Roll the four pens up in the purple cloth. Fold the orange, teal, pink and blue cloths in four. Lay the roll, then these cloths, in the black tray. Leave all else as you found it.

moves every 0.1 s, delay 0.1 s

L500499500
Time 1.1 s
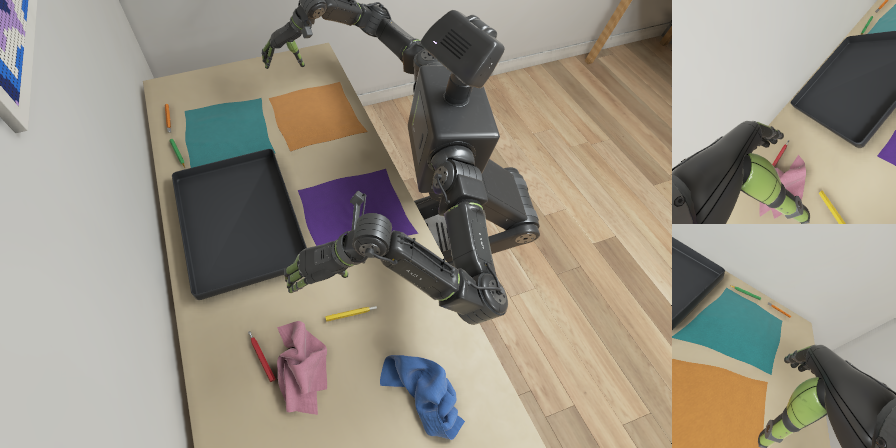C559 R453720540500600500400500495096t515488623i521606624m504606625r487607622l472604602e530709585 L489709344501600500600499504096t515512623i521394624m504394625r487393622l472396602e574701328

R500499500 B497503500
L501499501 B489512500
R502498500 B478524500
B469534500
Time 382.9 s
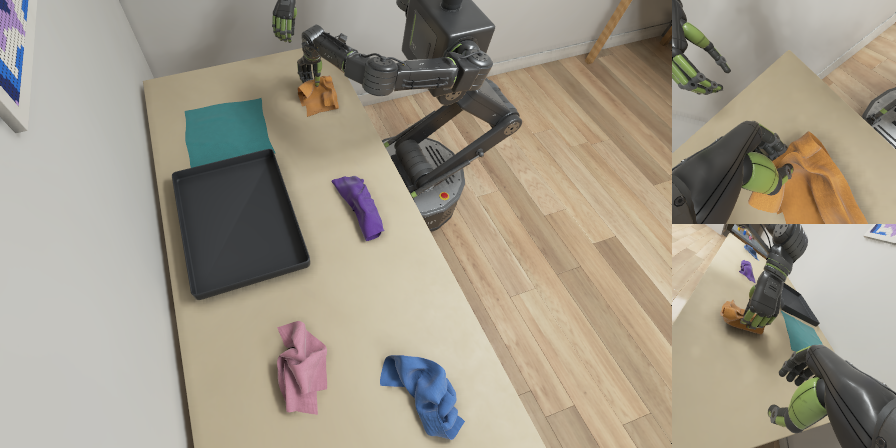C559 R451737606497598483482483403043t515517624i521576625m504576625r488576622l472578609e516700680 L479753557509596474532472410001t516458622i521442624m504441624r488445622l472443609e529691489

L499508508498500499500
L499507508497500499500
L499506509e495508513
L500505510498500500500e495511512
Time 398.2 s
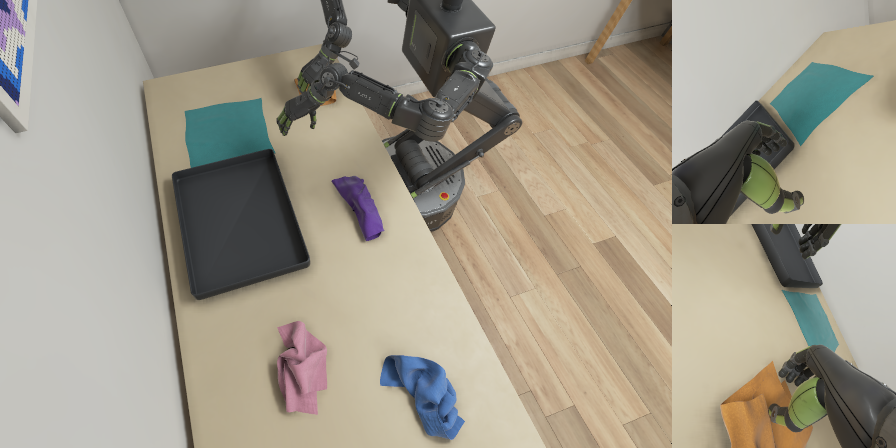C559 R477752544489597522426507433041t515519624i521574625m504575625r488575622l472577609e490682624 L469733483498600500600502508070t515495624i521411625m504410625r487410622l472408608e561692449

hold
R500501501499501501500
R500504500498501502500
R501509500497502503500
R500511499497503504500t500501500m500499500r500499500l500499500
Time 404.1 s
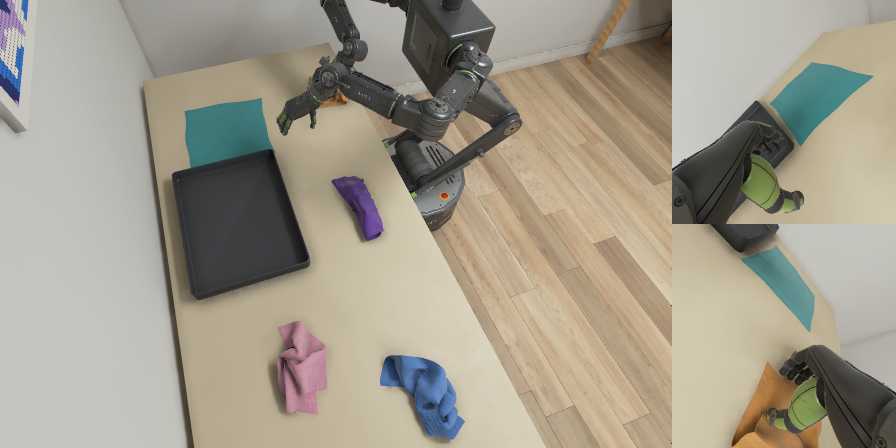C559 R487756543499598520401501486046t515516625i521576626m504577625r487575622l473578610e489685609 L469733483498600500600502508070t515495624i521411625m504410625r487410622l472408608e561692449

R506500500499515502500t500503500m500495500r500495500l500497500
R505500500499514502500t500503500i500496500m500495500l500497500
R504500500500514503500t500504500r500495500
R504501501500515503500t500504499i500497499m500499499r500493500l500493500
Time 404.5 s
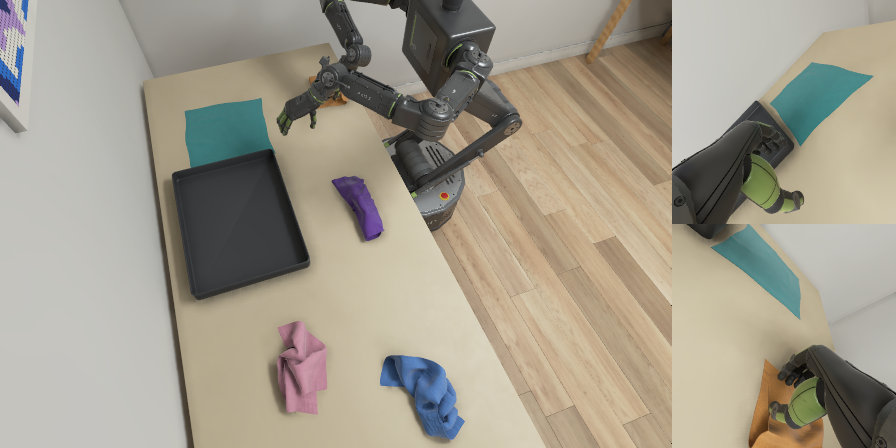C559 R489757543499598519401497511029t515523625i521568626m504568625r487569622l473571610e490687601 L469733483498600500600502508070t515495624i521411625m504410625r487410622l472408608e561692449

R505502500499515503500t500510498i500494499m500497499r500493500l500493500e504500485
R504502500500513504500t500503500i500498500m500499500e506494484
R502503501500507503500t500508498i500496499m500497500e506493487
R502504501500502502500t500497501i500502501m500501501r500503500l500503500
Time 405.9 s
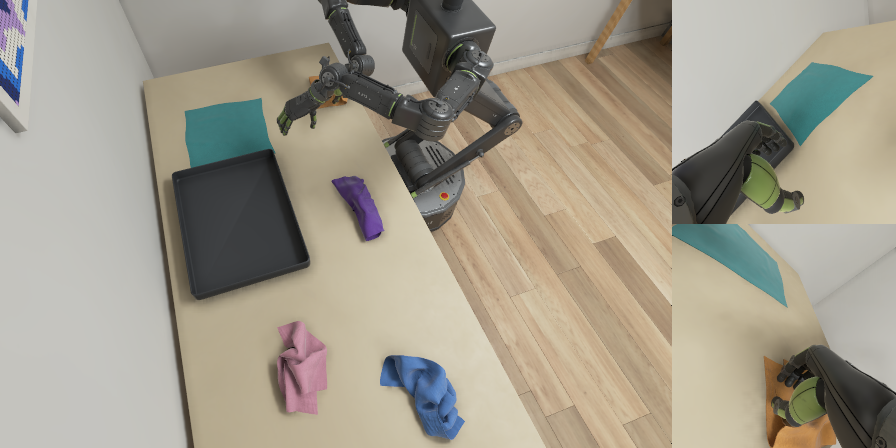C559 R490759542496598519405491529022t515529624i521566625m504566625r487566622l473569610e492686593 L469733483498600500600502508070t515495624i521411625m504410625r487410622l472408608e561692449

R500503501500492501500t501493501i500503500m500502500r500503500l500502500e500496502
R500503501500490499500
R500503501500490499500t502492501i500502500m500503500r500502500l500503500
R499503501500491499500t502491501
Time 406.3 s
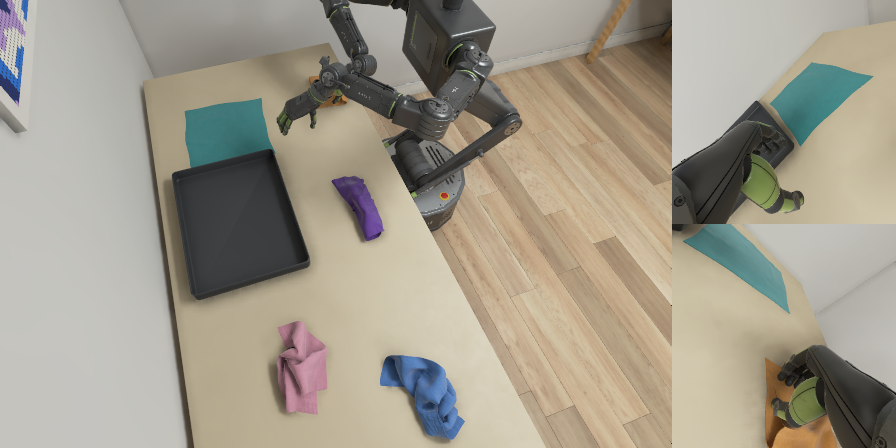C559 R490759542492598519403489520026t514527624i521569625m504568625r487569622l473571610e493685594 L469733483498600500600502508070t515495624i521411625m504410625r487410622l472408608e561691449

R499503501500491499500t502490501i500503500m500503500r500503500l500503500
R500503500500491499500t502490501i500502500
R500503500500492500500t502489501i500503500m500503500r500503500l500503500
R500503500500493500500t502489501
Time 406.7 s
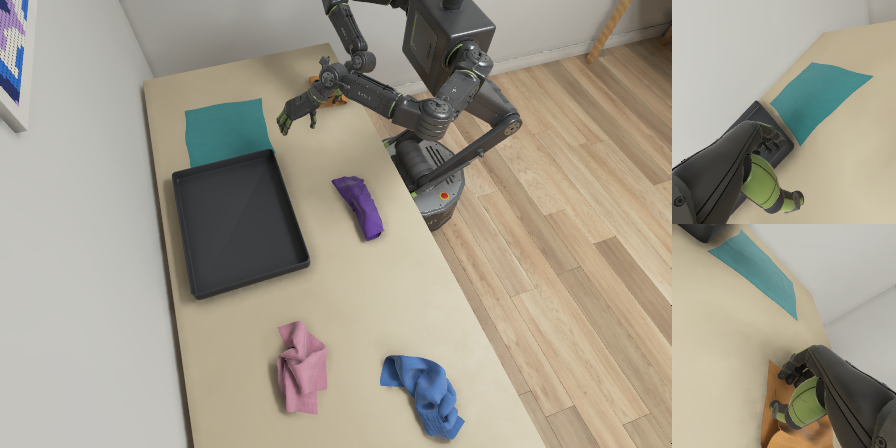C559 R489759541492598518401490507033t515523624i521571625m504571625r487572622l473574610e492684597 L469733483498600500600502508070t515495624i521411625m504410625r487410622l472408608e561691449

R500503500500493499500t502488501i500503500m500503500r500503500l500503500
R501503501500493499500t502488501
R501503501500494500500
R501503501
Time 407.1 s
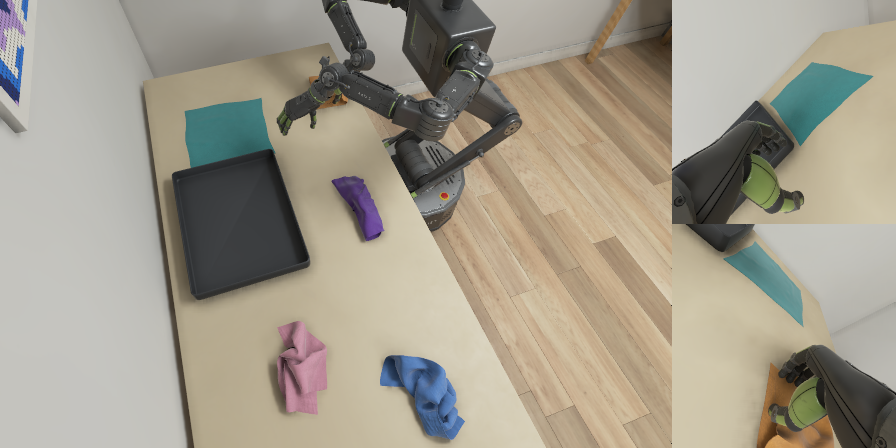C559 R488759541491598516400491496042t515517625i521574626m504574625r487575622l473577610e491683600 L469733483498600500600502508070t515495624i521411625m504410625r487410622l472408608e561691449

hold
R501503501500499500500t502494500
hold
R502503502t503495500
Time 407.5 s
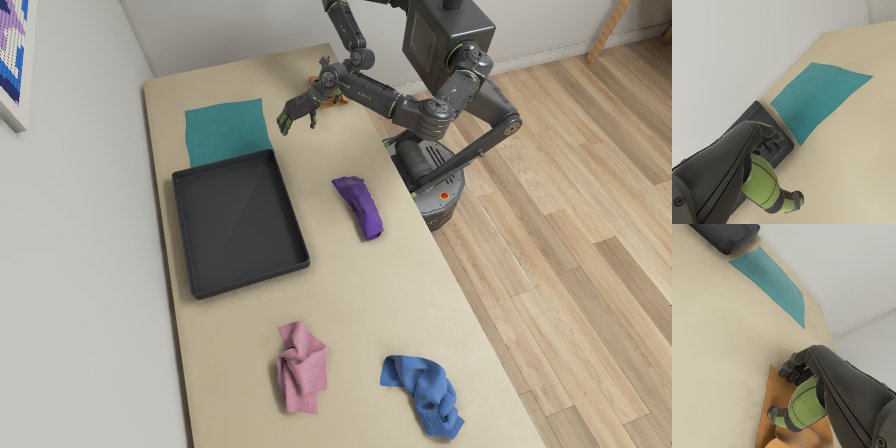C559 R488759540491598516401492494044t515515625i521575626m504575625r487576622l473577610e491683600 L469733483498600500600502508070t515495624i521411625m504410625r487410622l472408608e561691449

Rt503497500
hold
Rt502497501
Rt502498501
R501502501
R501500501t502499501
R501498502
R501496502500499500500t501504500i500496500m500497500r500496500l500497500
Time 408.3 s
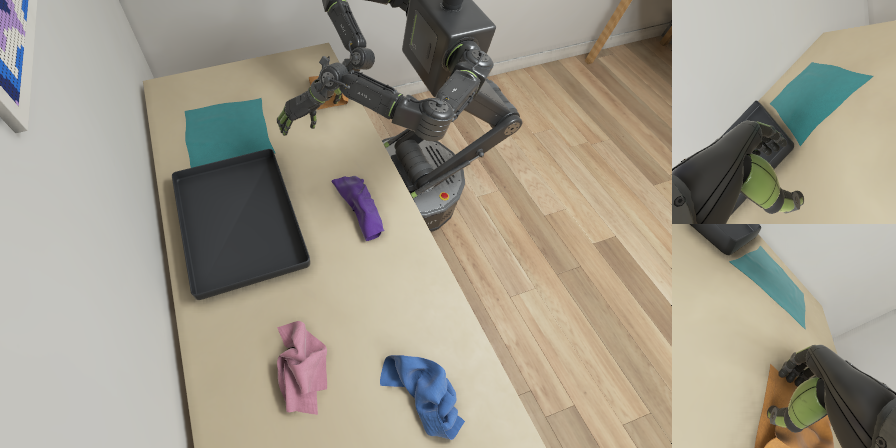C559 R488759540491598516401492494044t515516625i521575626m504575625r487576622l473577610e491683600 L469733483498600500600502508070t515495624i521411625m504410625r487410622l472408608e561691449

R501496503500494500500t500504499i500498500m500499500r500493500l500494500
R500497505500489499500t499511498i500495499m500498500l500494500
R499497506500487498500t499506499i500495500m500495500r500496500e499494517
R499498506500487498500t499504500r500495500l500496500
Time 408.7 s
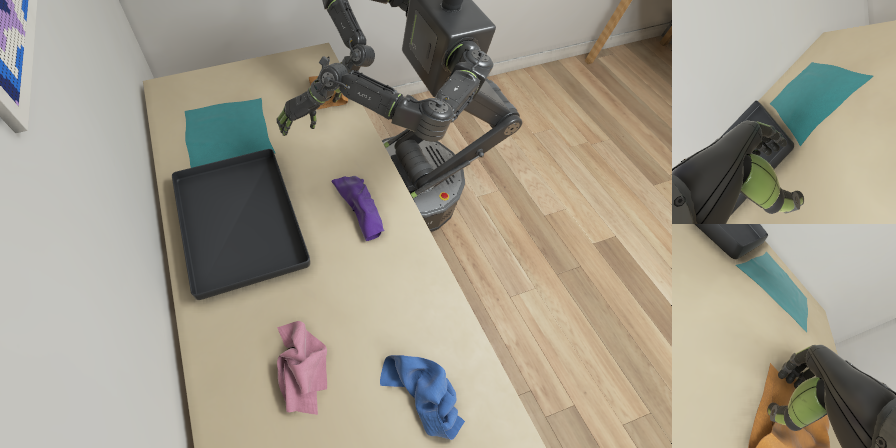C559 R488758541490598516401493486037t516521624i521572625m504573625r487570622l473572610e491682604 L469733483498600500600502508070t515495624i521411625m504410625r487410622l472408608e561691449

R499498505500486498500t499502500i500496500m500495500l500496500
R499499505501486498500t500503500i500495500m500495500r500496500l500495500
R499500505501488498500t500503500m500495500
R500501504501490497500t500503500
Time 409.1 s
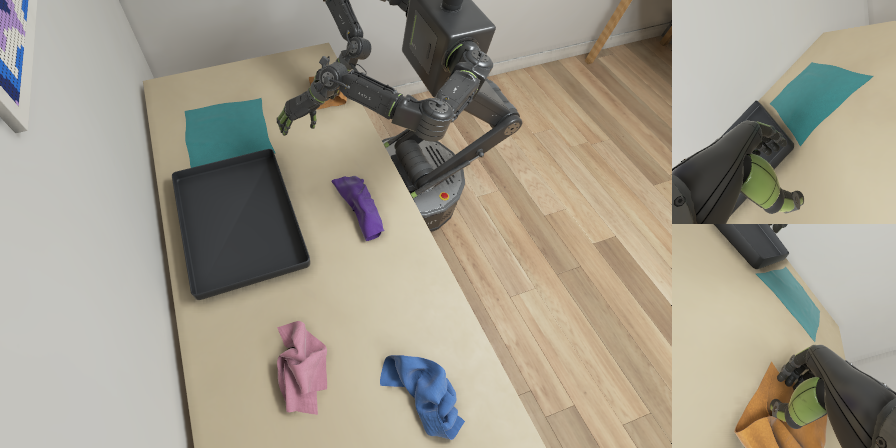C559 R487758543490598515407496463024t515526624i521565625m504566625r487565622l473567610e490681613 L469733483498600500600502508070t515495624i521411625m504410625r487410622l472408608e561692449

R500502502500492497500t500503500
R500504501500495498500i500498500r500494500l500494500
R500504501t500508498i500494498m500498499
R500502501t501512497i500492498m500496499r500494500
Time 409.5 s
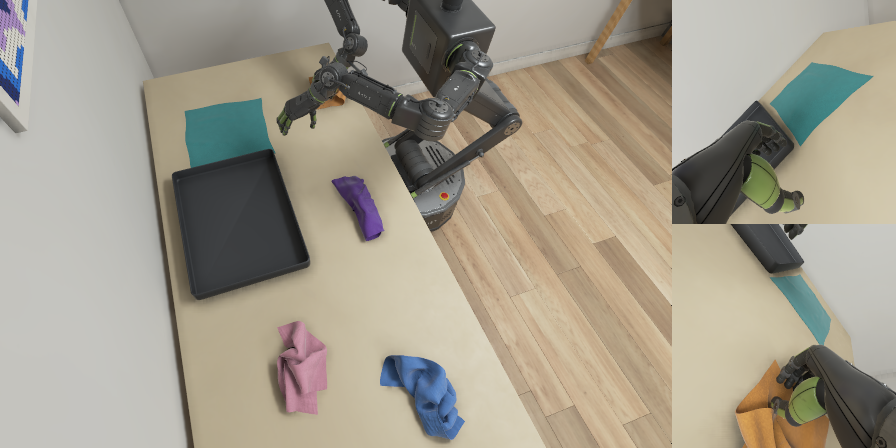C559 R487759544492599515411500454018t515529624i521562625m504563625r487561622l473563610e489682616 L469733483498600500600502508070t515495624i521411625m504410625r487410622l472408608e561692449

Rt501509498i500494499l500497499
Rt501504499i500498500m500498500
Rt500499500r500498500l500498500
Rt500497501l500498500
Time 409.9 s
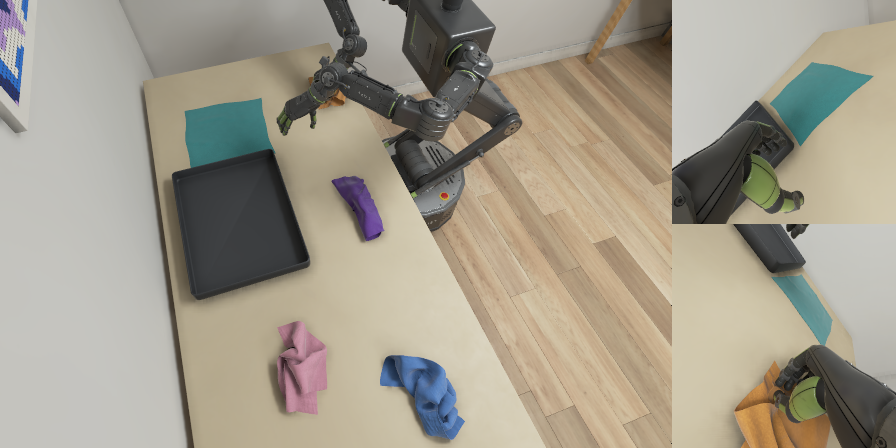C559 R487759544492599515411500454006t516537622i521556624m504560624r487556622l473558609e489682616 L469733483498600500600502508070t515495624i521411625m504410625r487410622l472408608e561692449

Rt500496502i500501501
Rt500496502m500500501
Rr500499500
R502501502501501499500t500497501i500502501
R503501502501503499500t500495501i500505501m500503501r500504500l499505501
R504501502500504500500t500491501i500510501m500508501r500511500l499511501
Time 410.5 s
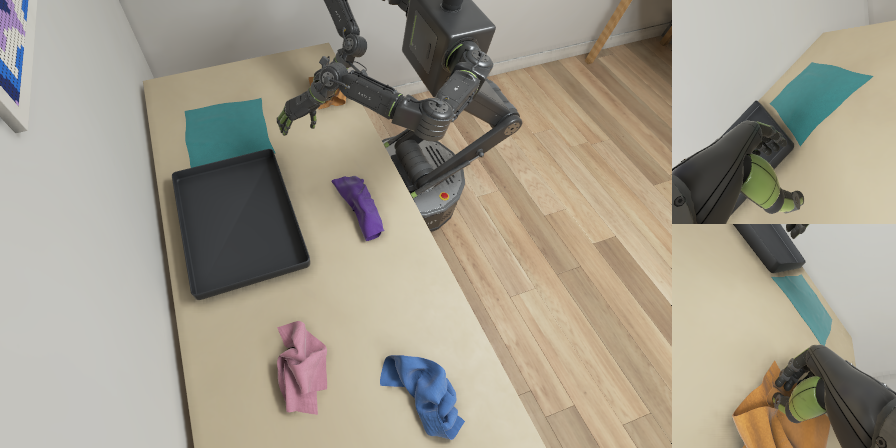C559 R487759544493598516411501455009t515534624i521557625m504560625r487555622l473557609e489682616 L469733483498600500600502508070t515495624i521411625m504410625r487410622l472408608e561692449

R504501502500504500500t500491501i500511500m500509500r501509499l500510500
R504501502500503500500t500489500i500513500m500510500r501508499l499512499
R504501502500503500500t500489500i500512500m500510500r500509500l500508499
R504501502500503500500t500487500i500513500m500511500r499511500l500509500
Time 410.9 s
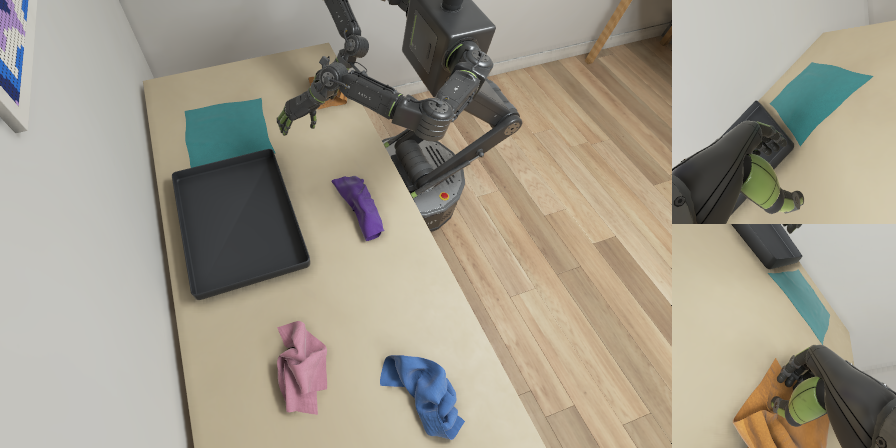C559 R488759544493598516409500459024t515528624i521566625m504568625r488565621l472568609e489682615 L469733483498600500600502508070t515495624i521411625m504410625r487410622l472408608e561692449

R504501502500503500500t500488500i500512500m500509500e501497495
R505501503t500486500i500513500m501510500r500507500l500506500
R504501502500502500500t500488500i501511500l500504500
R504501502500502500500t500488500i501511500m501508500r500505500l500506500
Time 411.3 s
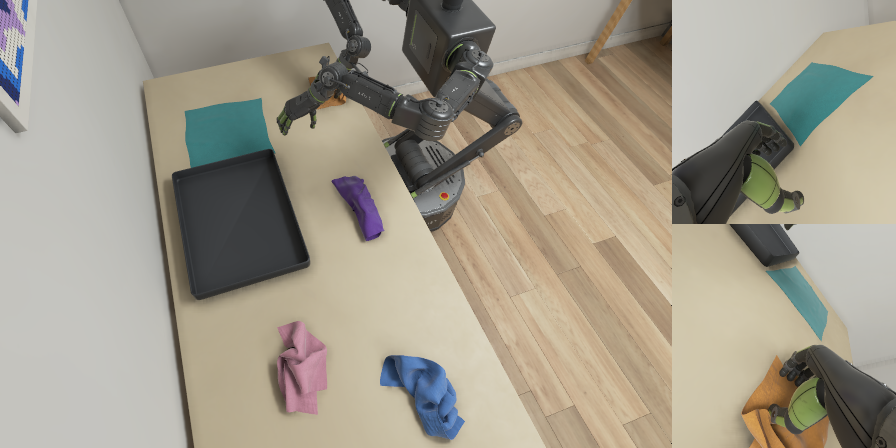C559 R490759545494599516407500463046t515517623i521578624m504579625r487576621l472577609e490681613 L469733483498600500600502508070t515495624i521411625m504410625r487410622l472408608e561692449

R504501502500502500500t500489500i501510500
R504501502t500488500i500512500m500507500r500506500l500505500
R504501502500501500500r500504500
R504501502500502500500t500489500i500510500m499506500r500506500l500505500
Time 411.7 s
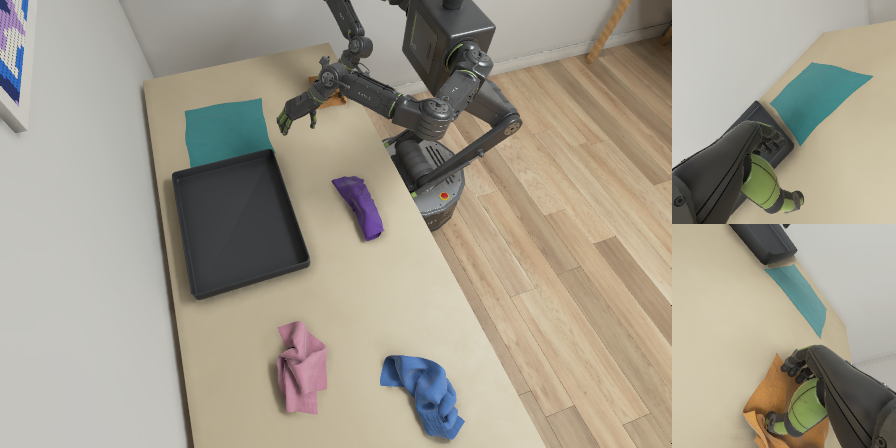C559 R491759545494599516406500465063t515508623i521586625m505586625r487581621l472584609e490681612 L469733483498600500600502508070t515495624i521411625m504410625r487410622l472408608e561692449

R504501502i500503500
R505500502500501500500t501492500i500498501r500505500l500505499
R505500502500501500500t501504501i500495501m500499501r500499500l500498500
R504500502t501505501l500500499
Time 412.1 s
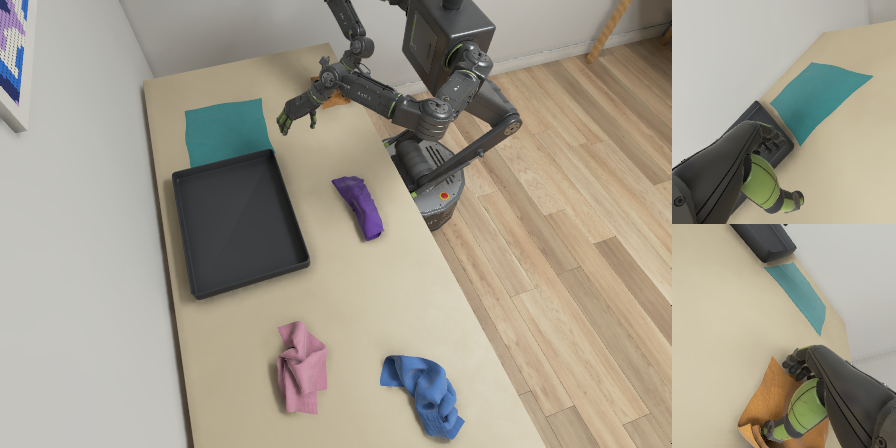C559 R493760546495599516406500467081t514497624i521592625m504592625r487588621l472590609e490681611 L469733483498600500600502508070t515495624i521411625m504410625r487410622l472408608e561692449

R504500502500501500500i500498500r500501500
R503500502t501502500i500500501m500501500r500505500l501503500
Ri500501500r500507500l500505499
R501500501
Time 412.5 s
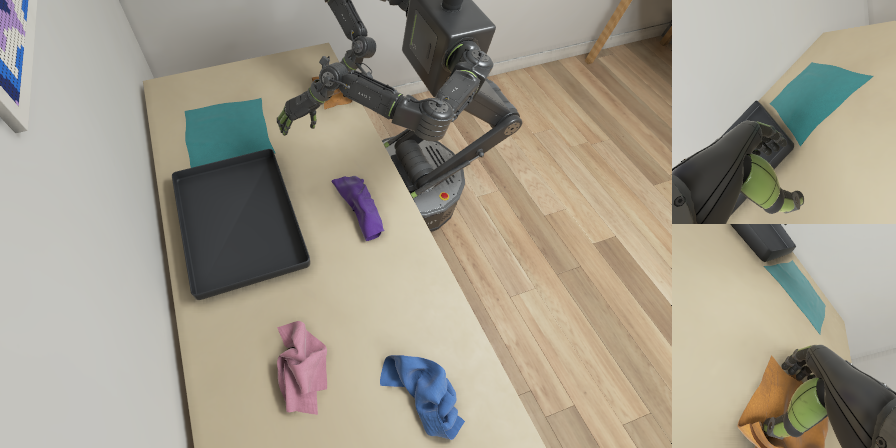C559 R494759546495599516405500468075t514501624i521591626m504591626r487589622l473591608e490681611 L469733483498600500600502508070t515495624i521411625m504410625r487410622l472408608e561692449

Rr500502500
Ri500501500
hold
Rt502500501
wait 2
R500498501t501503500m500499500r500494500l500496502
R500495501t501509500i500496500m500498500
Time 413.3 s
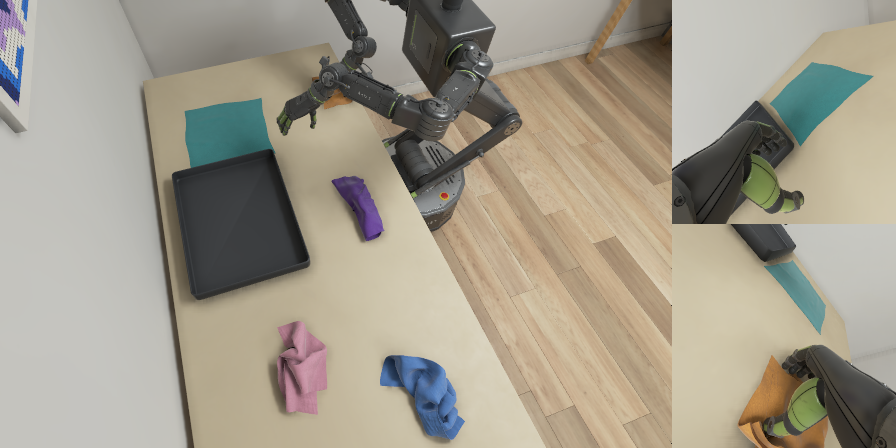C559 R494759546495598517405501468075t514502625i521592626m504592625r487593621l472593608e490681611 L469733483498600500600502508070t515495624i521411625m504410625r487410622l472408608e561692449

R500492501t501516500i500492501m500496500
R500489500t501520499i500489500m500494499r500498500l500498500
R499489500t501517498i500490499m500493499r500496500l500496500
R498488501t499491499i500502499m500499500r500501500l500501500
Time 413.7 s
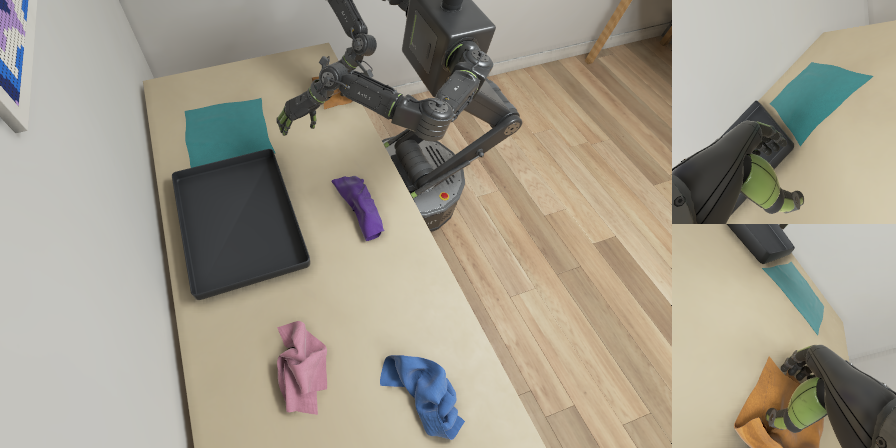C559 R494756546495599516405501468050t516519624i521583626m504587625r487587621l472588609e491679612 L469733483498600500600502508070t515495624i521411625m504410625r487410622l472408608e561692449

R497487502r500501500l500501500
R495485504499497500500t499486501i500504501m500501501r500501500l500501500 Lm500501500r500501500
R489485512498492500500i500501500 L504499506
R484485521497487501500i500499500l500499500e503495547 L507500512500499500500t500499500i500501500l500501500
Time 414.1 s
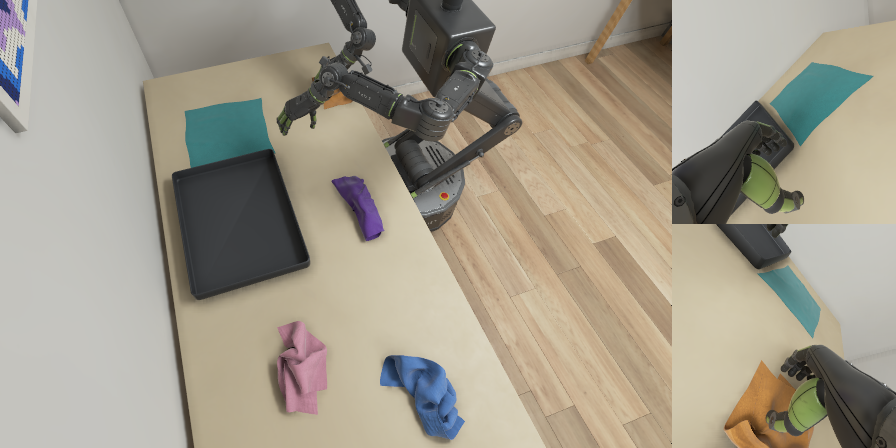C559 R492751546495599516406500466062t515509624i521586625m504587625r487587622l472589609e491677615 L469733483498600500600502508069t515495624i521411625m504410625r487410622l472408608e561692449

R481487526496484501500m500499500e506499557 L510501518500497500500
R481489527496483500500t500501500r500499500l500499500 L513502522499497500500t501498500r500501500l500501500
R481490527496483500500t500506500i500498500m500498500 L515503524500497500500i500501500m500501500e499494502
R481491527496483501500t500499500i500499500m500499500 L515503524500497500500t500498500r500502500l500501501
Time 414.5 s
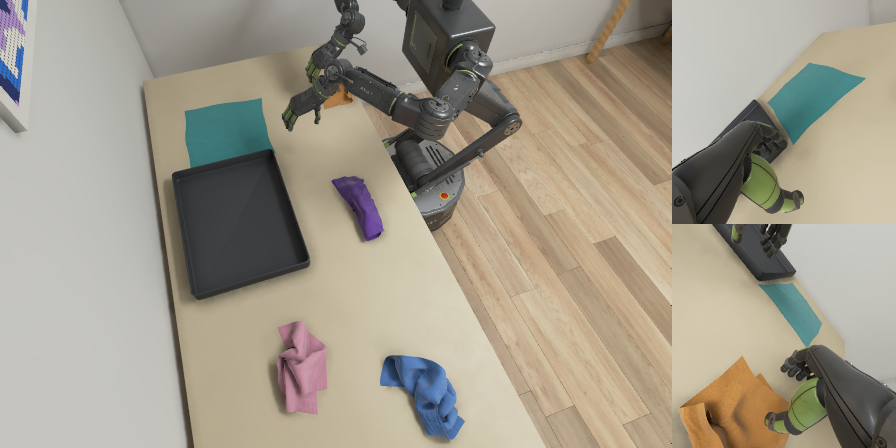C559 R484746556491599510416498446062t515508625i521585625m504585626r487586622l473587609e494677638 L473734490498600500599502512068t515495624i521412625m504411625r487411622l472410608e561691449

R481491526496483501500t500504500i500497500m500498500 L514503524500497500500i500502500m500502500
R481492527497483500500t500498500i500501500m500500499 L514504524500497499500t500498500i500501500m501500500r500502500l500502501
R480493528497484500500i500501500 L514504523500497499500t500499500i500502500m500502500
R480493527496485500500m500501500e523512537 L514504523500497500500t500498500i500501500m500501500
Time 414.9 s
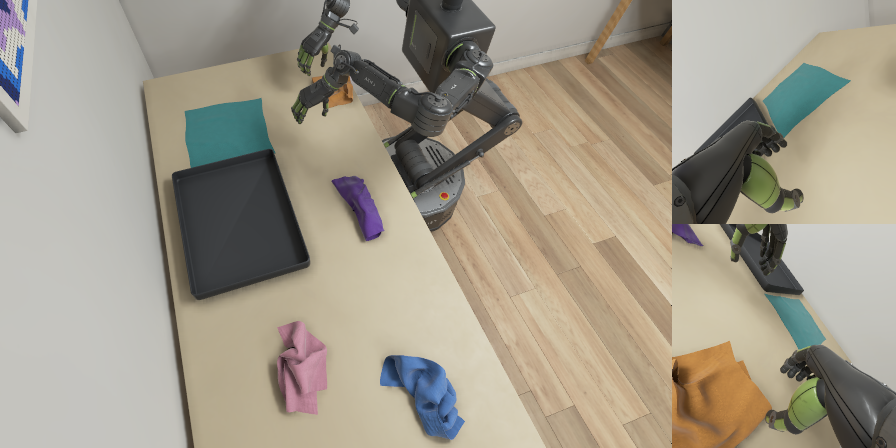C559 R475743568490599502432494427058t515511625i521583625m504584625r487585622l473587609e502683661 L479736500498600500599502516065t515493624i521413625m504413625r487413622l472411609e560689450

R481492527495485500500 L514505523500497500500t500499500i500501500m500502500l500499499
R482492528495485501500 L514505523500497500500t500498500m500501500r500502500l500501500
R481493528495486501500 L513506524500497500500t500499500i500501500m500502500l500500499
R481493528495486500500 L512506523501497499500t500498500m500501500l500500499
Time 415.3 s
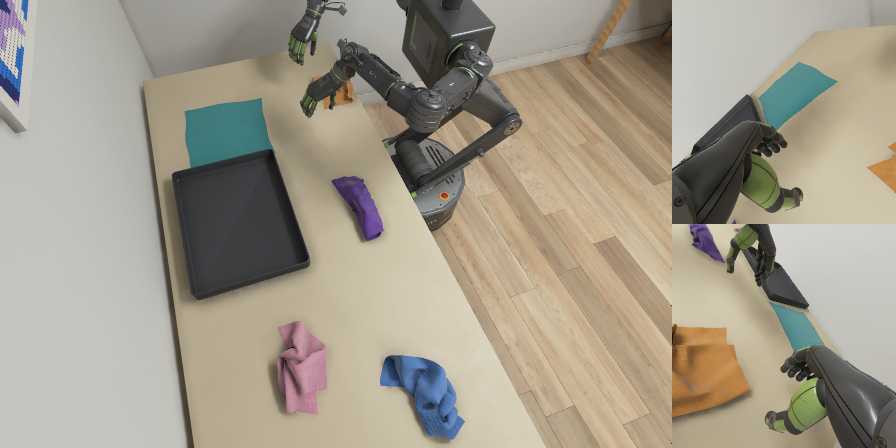C559 R467740580490599493450489414060t515509625i521585625m504585625r487585622l473587609e512690675 L485739510498600499598502521062t515491624i521414625m504414625r487414622l473413610e556688453

R482494529495486500500 L510506520t500500501i500502500m500501500
R483494529495487501500 L508506517500499500500t500499500i500501500
R483494529495487501500 L507505514500498500500i500501500m500501500
R484495528494487500500 L507505513e491497509
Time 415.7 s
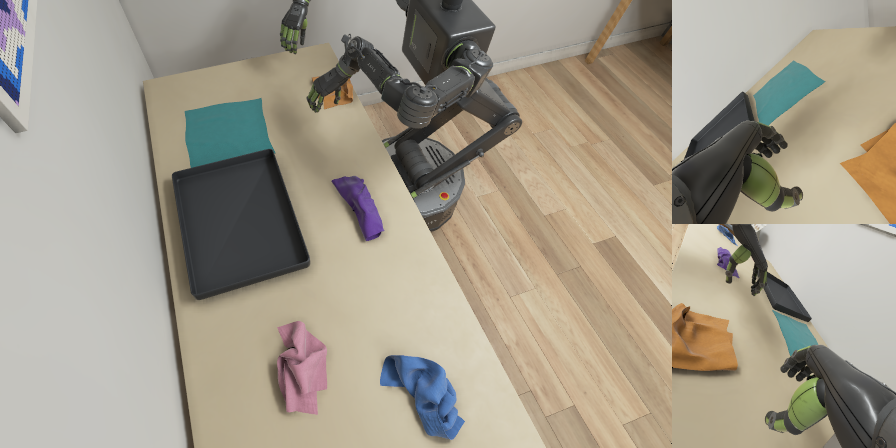C559 R457737594493598482470480407060t515509625i521585625m504585625r487585622l473587609e518697681 L489742520498600500597502524060t515490624i521416625m504415625r487415622l473417611e550689458

R487496522495490500500 L506505513500499500500
R491497515496493501500 L506504513500499500500i500501500m500501500r500501500l499497499
R496498507 L507505512500499500500
L507505512500499500500m500501500
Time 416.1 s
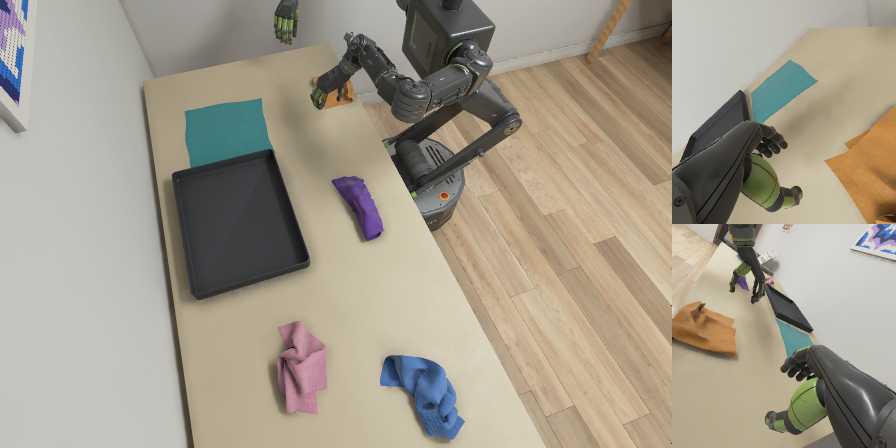C559 R452736602495596474482473405061t515509625i521585625m504585625r487585622l473587609e518699682 L492744525499600499596502526058t515490624i521416625m504416625r487416622l473417611e546688462

L506506512500499500500
L506507512500498500500i500501500m500501500l499497498
L506507512l499497498
L505507512500499500500l499497498
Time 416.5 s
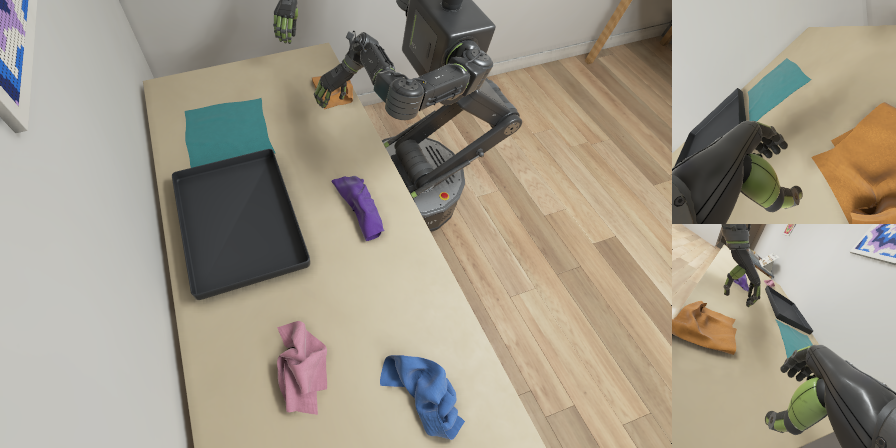C559 R452736602495596474483474405061t515509625i521585625m504585625r487585622l473587609e517699682 L494747530499600499596502528058t515490624i521417625m504417625r487416622l473417611e543689465

L504507512l499497498
L504508511500499500500t500499500r500501499
R501498500 L504509511
L503509510
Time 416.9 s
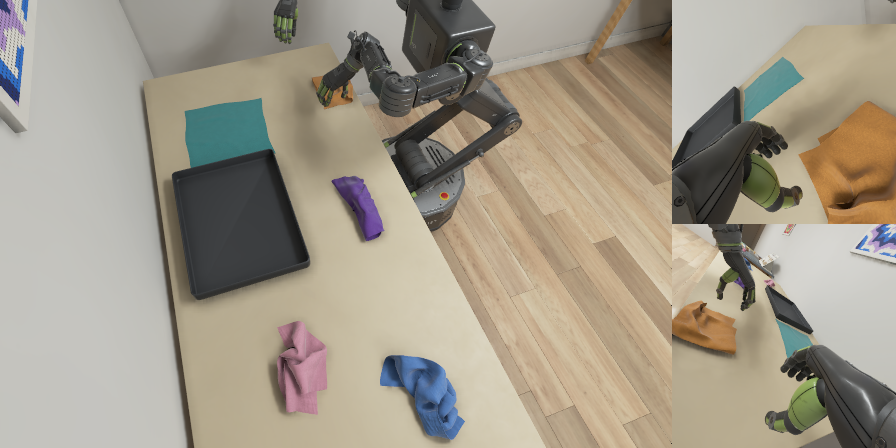C559 R452736602495596474483474405061t515509625i521585625m504585625r487585622l473587609e517699681 L495751535499600499595502530057t515489624i521417625m504417625r487416622l473418611e539691469

L501507508
L501506505
L501503502
hold
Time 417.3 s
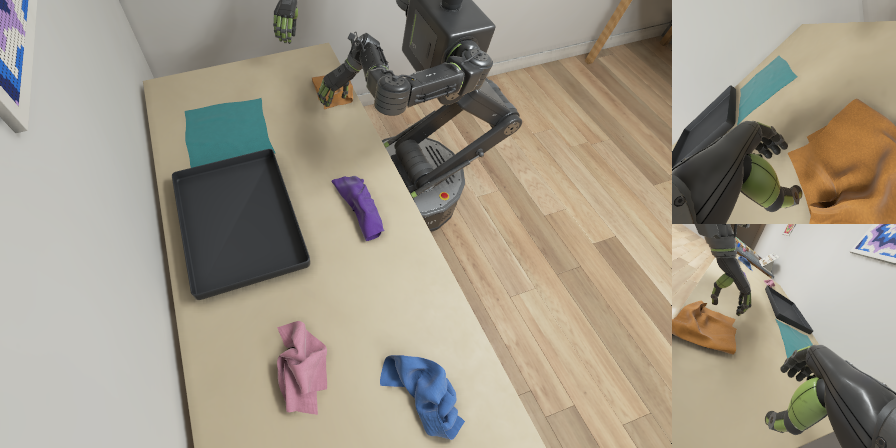C559 R452736603495596474483474405061t515509625i521585625m504585625r487585622l473587609e517699682 L496755539499600499595502530056t515489624i521417625m504417625r487417621l473418611e536694473

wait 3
R502499499 L501499499
L501499498
hold
R501499499
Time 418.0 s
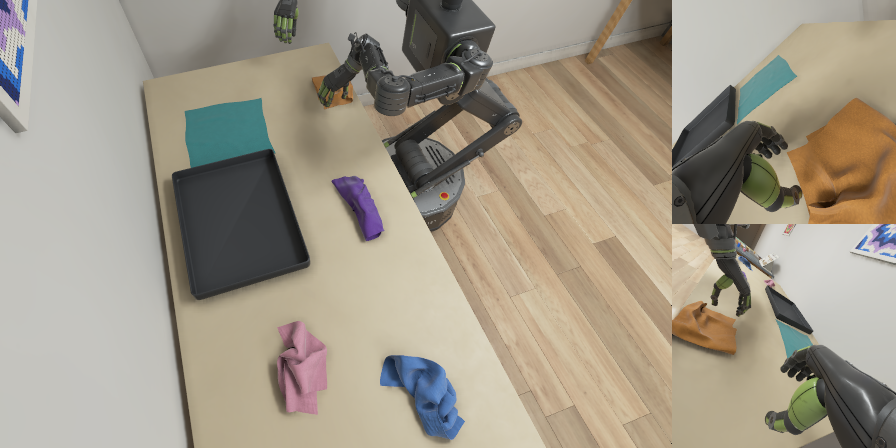C559 R452736602495596474483474405061t515509625i521585625m504585625r487585622l473587609e518699682 L496755539499600499595502530056t515489624i521417625m504417625r487417621l473418611e537694472

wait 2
L502500500500497501500
L503502500500495501500
L503505501500494500500e495500508
L503506501500493500500
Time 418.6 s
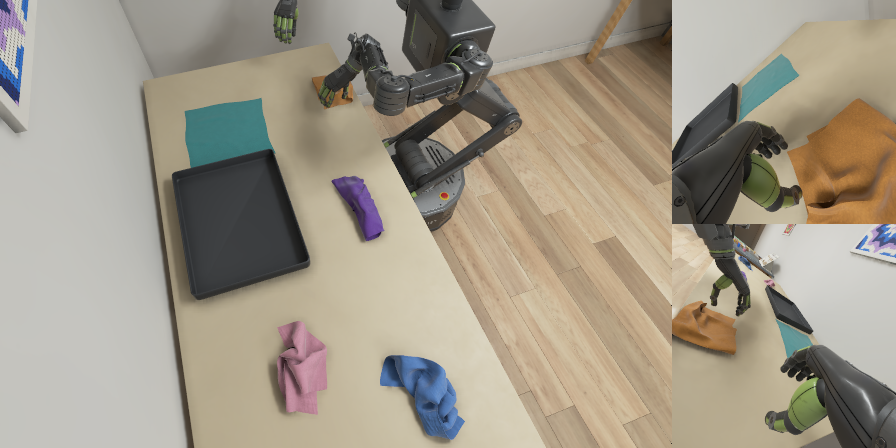C559 R452736602495596474483474405061t515509625i521585625m504585625r487585622l473587609e517699682 L496755539498600499594502533056t515489624i521417625m504417625r487417621l473418611e536694473

L503506501500493500500
L503506500500494500500
L502506500
L502505500
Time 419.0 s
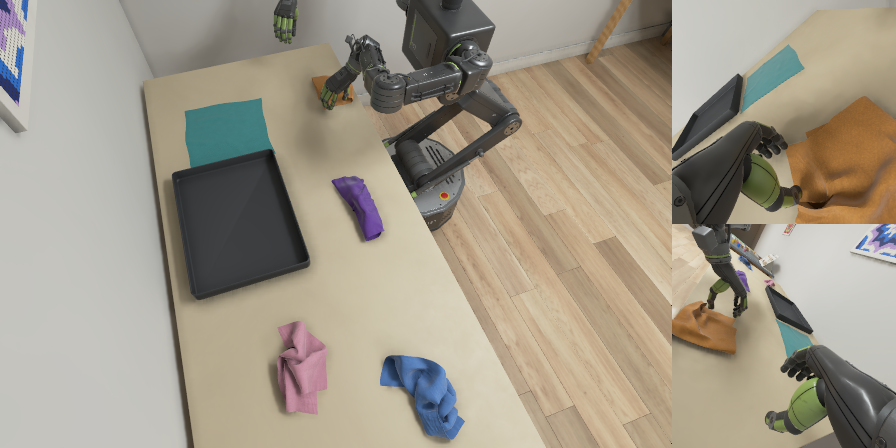C559 R452736602495596474483474405061t515509625i521585625m504585625r487585622l473587609e517699681 L497758540498600499590502543056t515489624i521417625m504417625r487417621l473418611e534695476

L502505500
L501504499
L501503499
L501503499
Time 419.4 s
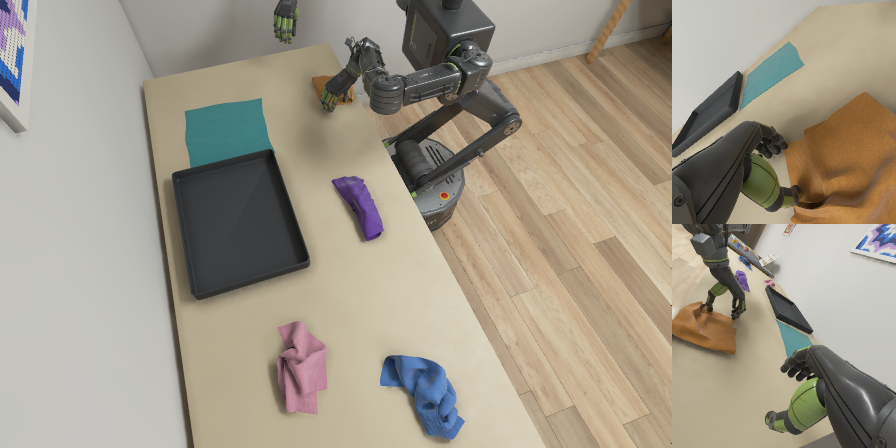C559 R452736602495596474483474405061t515509625i521585625m504585625r487585622l473587609e517699681 L497760540498600499590502543056t515489624i521417625m504417625r487417621l473418611e533697477

Lt500500501
hold
hold
Lt501496500i500502500m500501500r500506500l499503498
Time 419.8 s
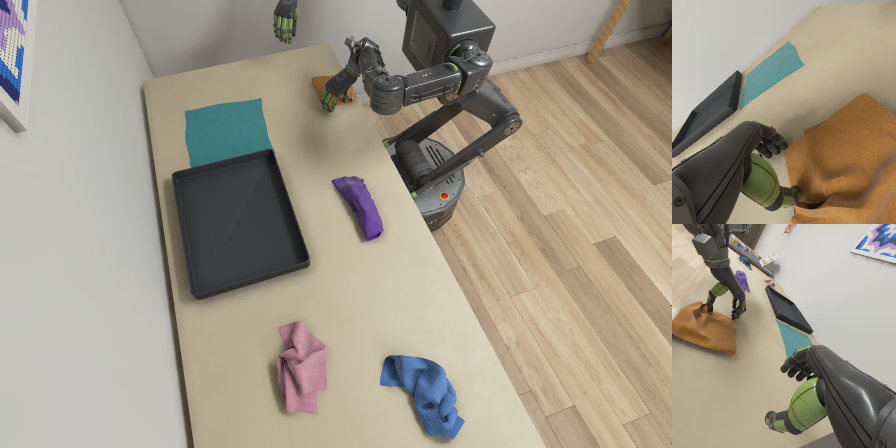C559 R452736602495596474483474405061t515509625i521585625m504585625r487585622l473587609e517699681 L497760540498600499590502543056t515489624i521417625m504417625r487417621l473418611e534697477

Lt501488499i500506500m500503500
Lt501481498i500509499m500505499
Lt501481497i500509499m500506499r500503500l500501499
Lt501486498i500508499m500506499r500505500l500504500
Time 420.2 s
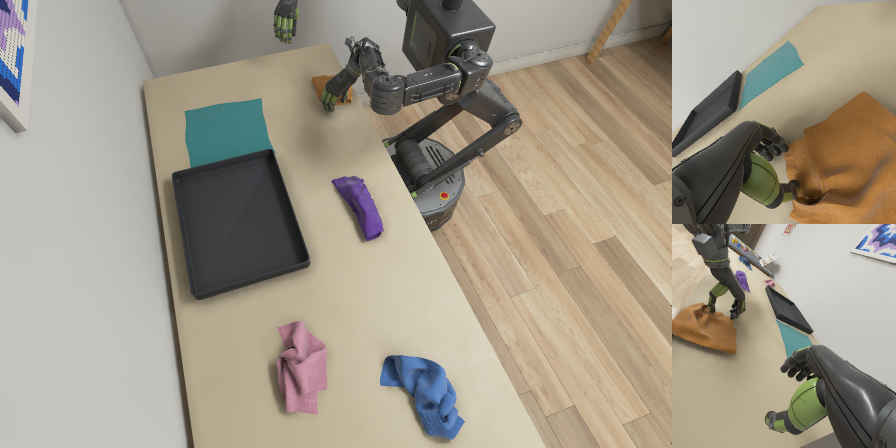C559 R452736602495596474483474405061t515509625i521585625m504585625r487585622l473587609e517699681 L497761540499600499590502543040t515478623i521424625m504421625r487423621l473421609e534697476

Lt501495500m500505500r500506500l500506500
L502502500500500500500t500501501i500503500m500504500r500506500l500506500
Lt500504501r500505500l500505500
Lm500502500r500504500l500504500
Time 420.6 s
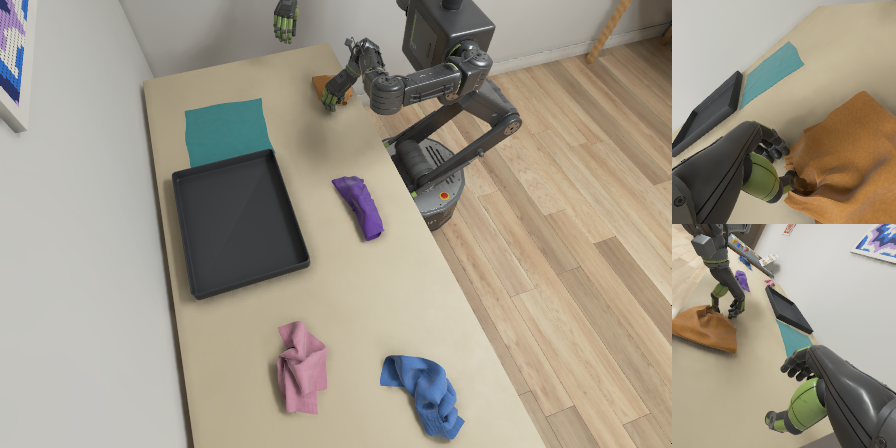C559 R452736602495596474483474405061t515509625i521585625m504585625r487585622l473587609e517699681 L497761540498600499590502543025t516469622i521430624m504427625r487429621l473428609e533697477

Lt499505502i500500501
Lt499507502i500499501m500500501r500499501l500499500
L502502499t499510502i500496501m500497501r500494501l500494500
Lt499512501i500494500m500496500r500491500l500491500
Lt500512501i500494500m500496500
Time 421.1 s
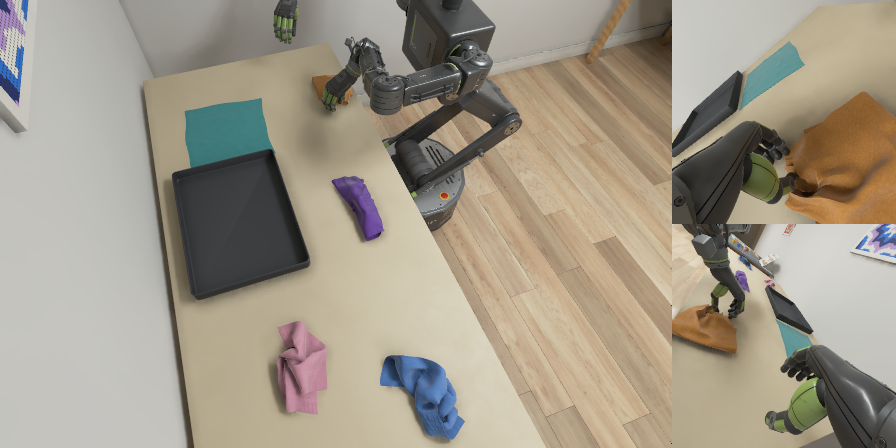C559 R452736602495596474483474405061t515509625i521585625m504585625r487585622l473587609e517699681 L497761540498600499590502543030t515472623i521429625m504427625r487429622l473427609e533697477

Lt500512501i500495500
Lt500511501i500497500
Lt500511501
Lt500504501r500503500l500503500
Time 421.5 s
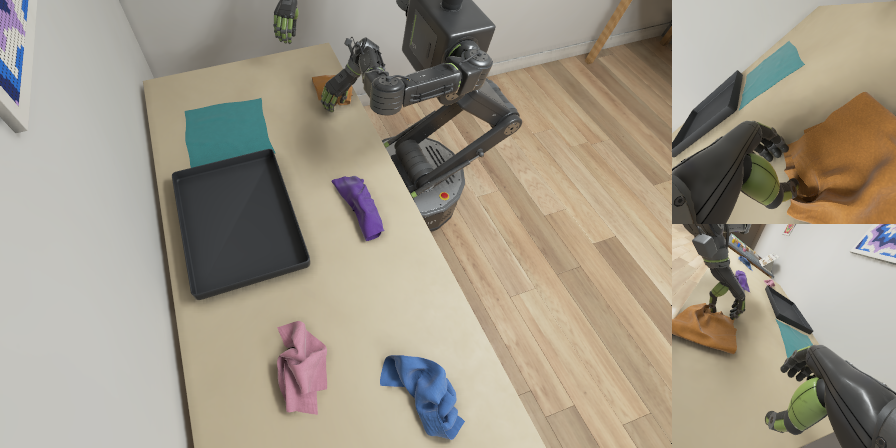C559 R452736602495596474483474405061t515509625i521585625m504585625r487585622l473587609e517699681 L497761540498600499590502543042t515481624i521423625m504424625r487423621l473422609e534697476

Lt501495500i500503500m500501500r500505500l500505500
Lt501486499i500506500m500503500
Lt502480497i500510499m500505499
Lt502481496i500509499m500505499r500502500l500501500
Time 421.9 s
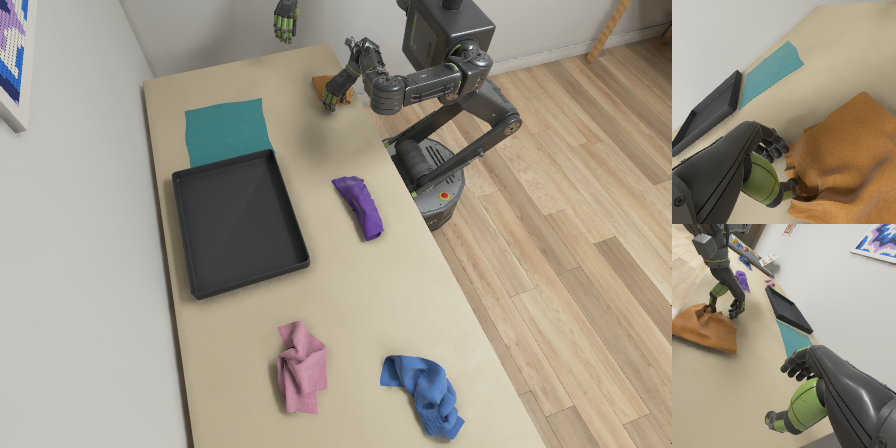C559 R452736602495596474483474405061t515509625i521585625m504585625r487585622l473587609e517699681 L497761540498600499590502543029t515472623i521428625m504426625r487428621l473426609e534697476

Lt501487497i500508499m500506499r500504500l500504500
Lt500498500i500504500r500505500l500505500
Lt499504502i500501500r500505500l500505500
Lt499506503m500501501r500504500l500504500
